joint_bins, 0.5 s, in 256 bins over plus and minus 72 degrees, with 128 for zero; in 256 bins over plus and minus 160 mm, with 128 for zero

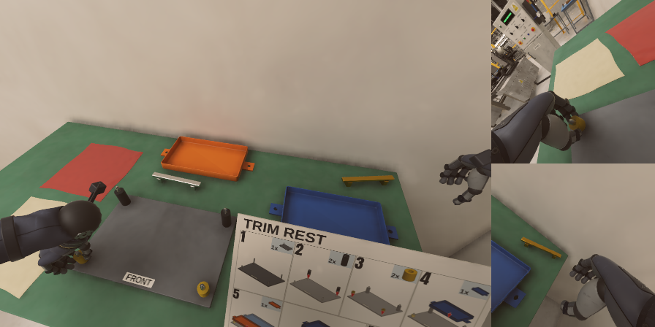R joints 112 88 -118 105 70 -52 32, 504 -485 180, 0 0 -100, 99 -14 0, 48, tips 15 15 125, 21 79 125, 4 78 126, -12 79 122, -28 81 110. L joints 44 77 -74 121 43 -101 144, 353 447 33, 0 0 -100, 9 -100 0, 18, tips 14 -31 124, 21 -65 125, 4 -63 125, -12 -58 122, -28 -60 110. Torso joints 753. Base. Head 3 45. Camera 130 4 617, 71 4 -71, 5 -100 0

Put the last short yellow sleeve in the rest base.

128 128 128 128 128 128 128 129 128 128 128 128 128 128 128 128 128 128 128 128 128 128 128 128 128 128 128 128 128 128 60 124 145 133 129 114 132 128 122 129 128 126 128 128 126 128 128 128 128 128 128 128
